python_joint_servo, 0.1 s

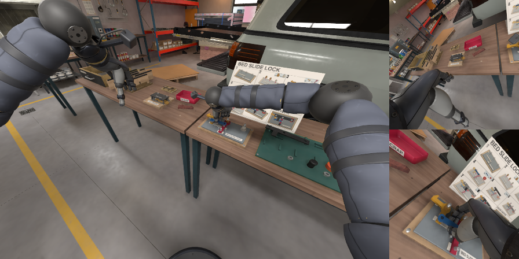R joints 105 23 -114 82 66 -78 98, 666 -159 45, 4 -4 -100, 82 -57 6, 9, tips 15 34 124, 24 58 125, 7 58 125, -10 42 56, -22 41 51. L joints 99 43 -64 98 71 -98 49, 574 204 248, 0 0 -100, -100 0 0, 96, tips 15 12 123, 21 -106 124, 4 -106 125, -13 -107 122, -28 -104 102. Torso joints 622. Base. Camera 135 -5 453, 75 -5 -66, -6 -100 0
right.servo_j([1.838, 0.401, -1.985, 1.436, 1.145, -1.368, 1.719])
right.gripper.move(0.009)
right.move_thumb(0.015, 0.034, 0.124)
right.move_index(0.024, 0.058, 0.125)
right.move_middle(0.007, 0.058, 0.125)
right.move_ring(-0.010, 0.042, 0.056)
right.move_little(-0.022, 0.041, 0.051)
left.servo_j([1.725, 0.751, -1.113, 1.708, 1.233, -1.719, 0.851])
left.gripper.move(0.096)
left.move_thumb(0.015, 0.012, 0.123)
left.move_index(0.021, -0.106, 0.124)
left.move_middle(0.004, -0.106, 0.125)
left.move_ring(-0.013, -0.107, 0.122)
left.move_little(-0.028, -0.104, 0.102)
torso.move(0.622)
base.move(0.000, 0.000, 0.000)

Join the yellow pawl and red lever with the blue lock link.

right.servo_j([1.837, 0.399, -1.985, 1.431, 1.149, -1.372, 1.713])
right.gripper.move(0.000)
right.move_thumb(0.017, 0.051, 0.118)
right.move_index(0.022, 0.050, 0.122)
right.move_middle(0.006, 0.051, 0.121)
right.move_ring(-0.011, 0.042, 0.056)
right.move_little(-0.021, 0.041, 0.051)
